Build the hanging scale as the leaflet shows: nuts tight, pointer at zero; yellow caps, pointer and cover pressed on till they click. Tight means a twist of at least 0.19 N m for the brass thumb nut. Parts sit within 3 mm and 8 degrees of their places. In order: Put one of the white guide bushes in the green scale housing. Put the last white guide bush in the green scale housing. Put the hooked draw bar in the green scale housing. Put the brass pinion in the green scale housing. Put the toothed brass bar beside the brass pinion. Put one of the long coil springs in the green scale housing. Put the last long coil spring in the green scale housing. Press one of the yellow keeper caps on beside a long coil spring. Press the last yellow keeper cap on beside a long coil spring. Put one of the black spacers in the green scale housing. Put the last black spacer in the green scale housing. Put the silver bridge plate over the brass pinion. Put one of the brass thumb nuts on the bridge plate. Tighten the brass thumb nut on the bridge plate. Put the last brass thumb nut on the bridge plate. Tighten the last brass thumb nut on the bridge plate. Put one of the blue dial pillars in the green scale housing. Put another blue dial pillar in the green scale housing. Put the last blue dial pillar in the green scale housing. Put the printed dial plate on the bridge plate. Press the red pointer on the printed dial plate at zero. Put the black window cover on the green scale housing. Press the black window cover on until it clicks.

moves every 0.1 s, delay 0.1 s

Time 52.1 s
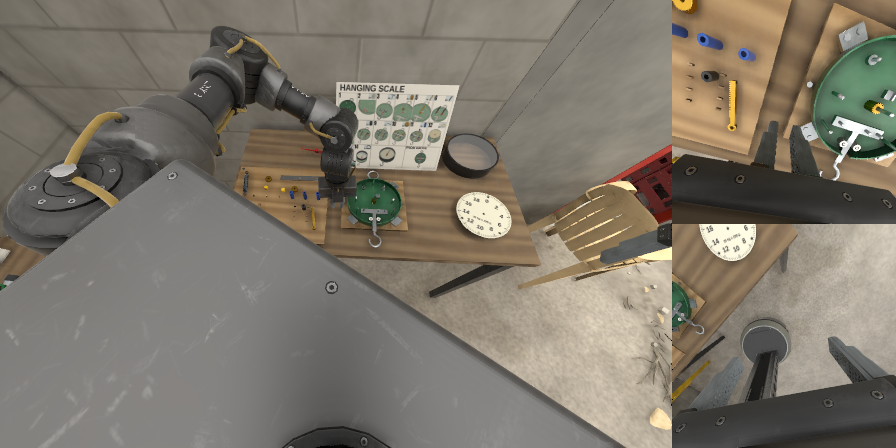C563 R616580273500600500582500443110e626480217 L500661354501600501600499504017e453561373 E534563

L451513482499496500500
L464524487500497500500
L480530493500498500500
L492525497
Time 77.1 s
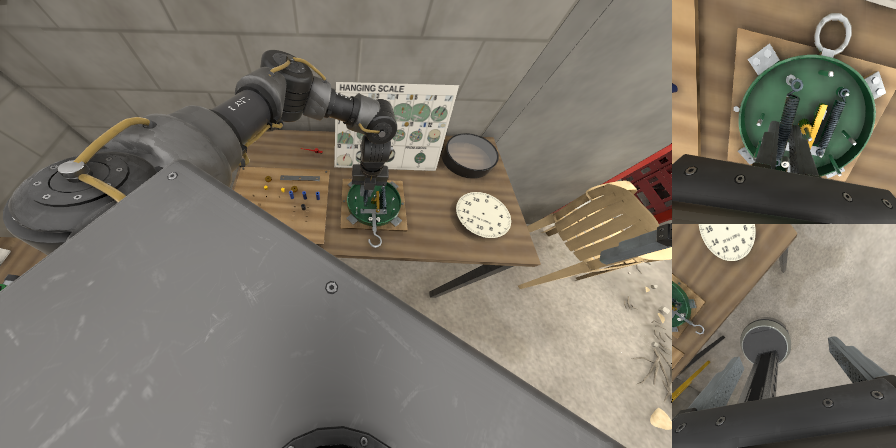C563 R616580273500600500582500443110e625480217 L528667370500600500600500494015e474568368 E534563

L498509500
L499507500
L501504500
hold
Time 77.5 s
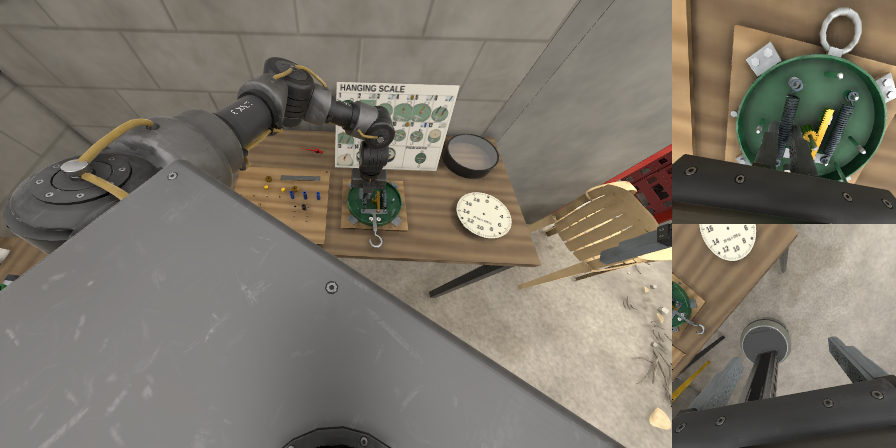C563 R616580273500600500582500443110e626480217 L528670370500600500600500494015e475571367 E534563

hold
hold
hold
hold
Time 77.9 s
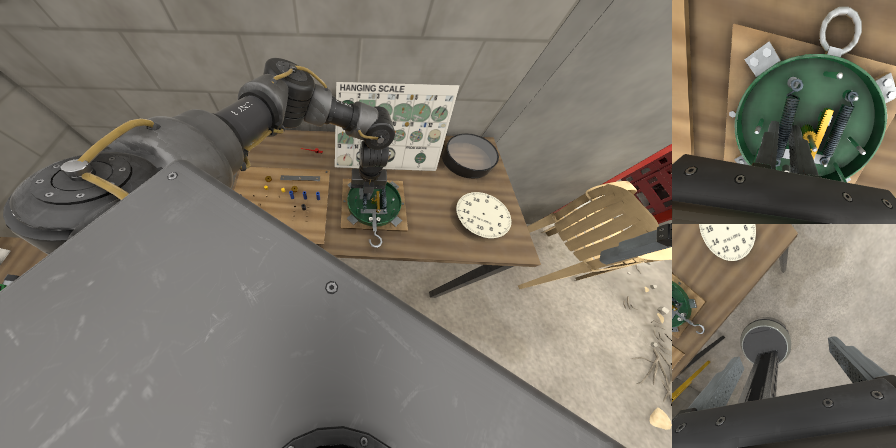C563 R616580273500600500582500443110e626480217 L528671370500600500600500494015e475571367 E534563

L499501499
L499503499
L499504499
L499504499
L499504499e503499500
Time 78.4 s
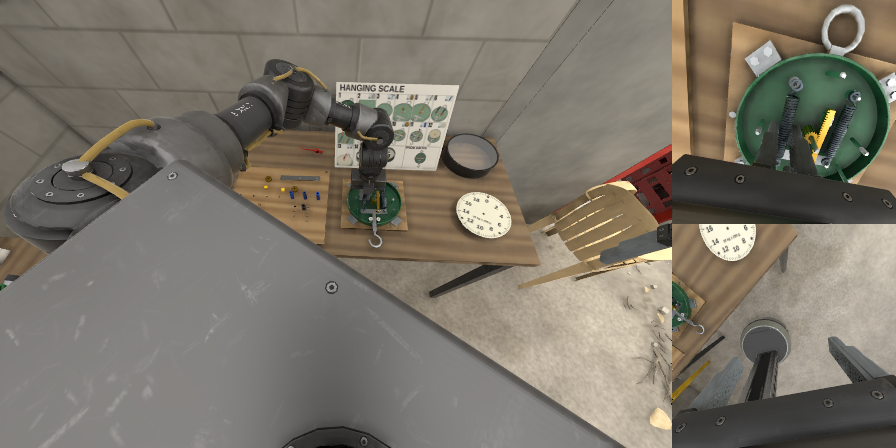C563 R616580273500600500582500443110e626480217 L528672369500600500600500494015e475572367 E534563

L500505500
L501507500
L500509500
L500507500
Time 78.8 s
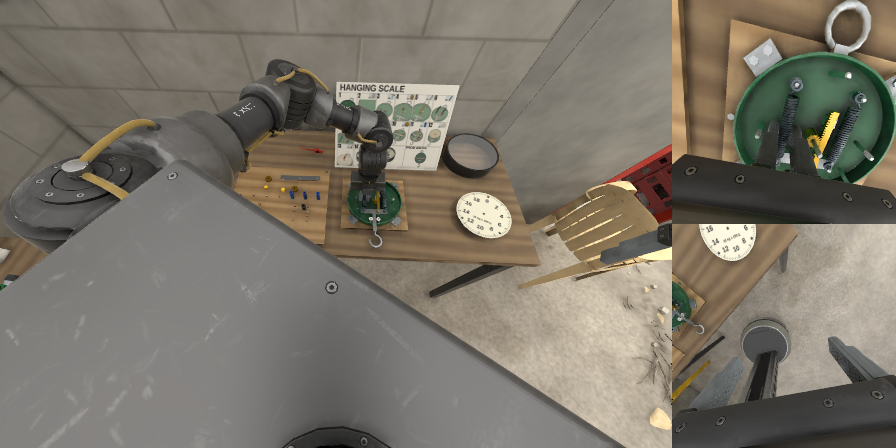C563 R616580273500600500582500443110e626480217 L528674369500600500600500494015e476572367 E534563

hold
hold
hold
L500500500500500500510
L500500500500500500505
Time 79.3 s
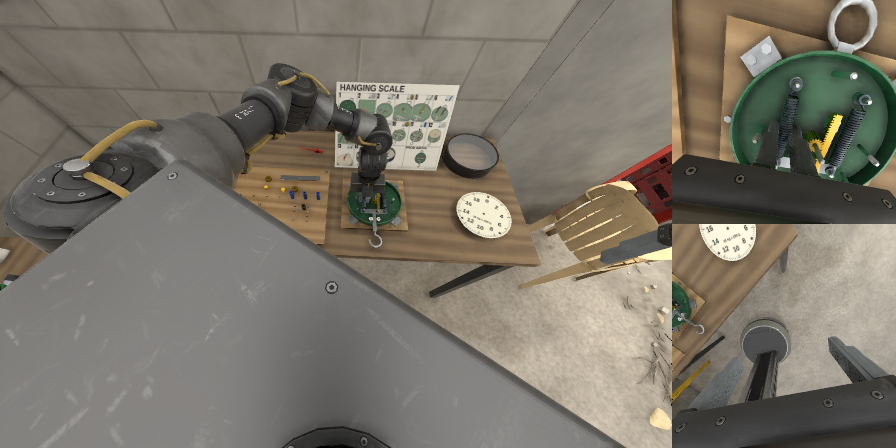C563 R616579273500600500582500443110e626480217 L528675369500600500600500494015e477573366 E534563

hold
hold
L500499500
L500493500
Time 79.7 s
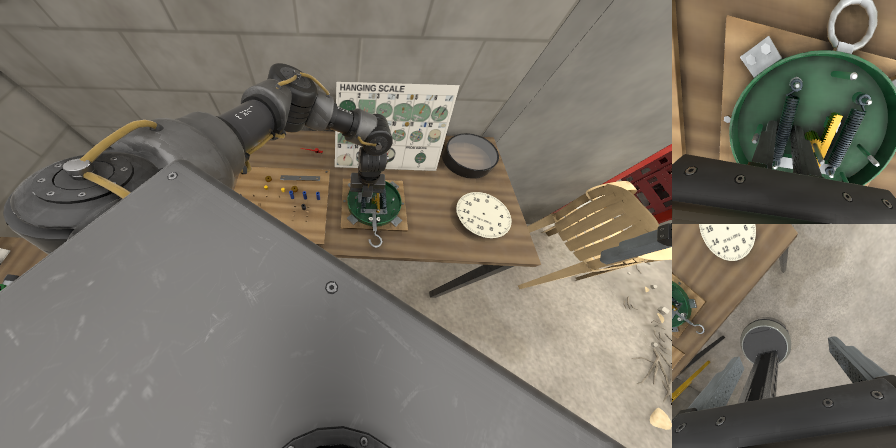C563 R616580273500600500582500443110e626480217 L528676369500600500600500494020e476573366 E534563

L500485500
L500475500
L496468500500500500504
L480471504
